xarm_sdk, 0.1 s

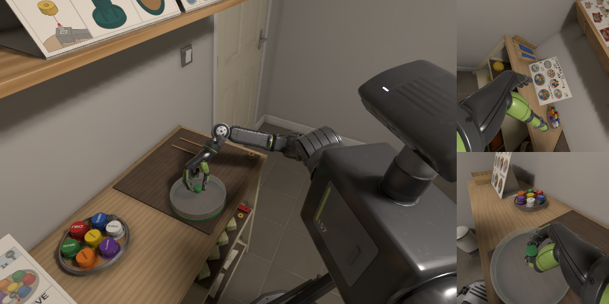R 343 -407 74, 0 61 -79, 100 1 1, 21, tips 15 28 124, 23 63 125, 6 66 125, -10 40 63, -21 39 57. L 392 305 300, 45 -89 -9, -84 -45 30, 96, tips 15 12 123, 21 -106 124, 4 -106 125, -13 -107 122, -28 -104 102. Base. Camera 404 241 795, -19 -74 -64, -98 21 4
right.set_servo_cartesian([342.5, -407.0, 74.4, 179.3, -37.4, 90.8])
right.set_gripper_position(190)
right.move_thumb(15.4, 27.9, 124.0)
right.move_index(23.4, 62.9, 124.9)
right.move_middle(5.6, 65.8, 124.8)
right.move_ring(-10.2, 40.2, 63.1)
right.move_little(-20.9, 39.2, 56.5)
left.set_servo_cartesian([391.8, 305.0, 299.5, 107.5, -71.6, 10.1])
left.set_gripper_position(850)
left.move_thumb(15.0, 12.0, 123.1)
left.move_index(21.1, -105.6, 124.2)
left.move_middle(4.0, -106.2, 125.3)
left.move_ring(-12.6, -106.9, 121.5)
left.move_little(-28.2, -104.4, 102.2)
base.move(0.0, 0.0, 0.0)

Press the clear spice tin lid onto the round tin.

right.set_servo_cartesian([353.6, -403.7, 102.5, 179.2, -37.9, 88.4])
right.set_gripper_position(59)
right.move_thumb(17.2, 48.7, 117.0)
right.move_index(22.2, 52.9, 122.0)
right.move_middle(5.6, 54.8, 120.8)
right.move_ring(-10.2, 40.3, 60.8)
right.move_little(-20.9, 39.2, 54.5)
left.set_servo_cartesian([391.7, 304.9, 299.7, 107.4, -71.6, 10.2])
